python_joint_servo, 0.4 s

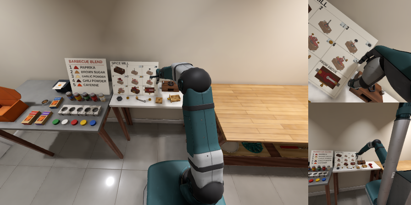R joints -10 39 85 4 11, 767 151 181, 23 16 -96, 97 2 24, 39, tips 15 10 124, 16 84 126, 7 44 74. Torso joints 658. Base. Head 0 49. Camera 18 173 747, 66 0 -75, 0 -100 0
arm.servo_j([-0.181, 0.688, 1.481, 0.071, 0.199])
arm.gripper.move(0.039)
arm.move_thumb(0.015, 0.010, 0.124)
arm.move_index(0.016, 0.084, 0.126)
arm.move_middle(0.007, 0.044, 0.074)
torso.move(0.658)
base.move(0.000, 0.000, 0.000)
head.move(0.002, 0.855)

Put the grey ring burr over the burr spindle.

arm.servo_j([-0.316, 0.726, 1.458, -0.013, 0.306])
arm.move_thumb(0.015, 0.010, 0.125)
head.move(0.001, 0.853)
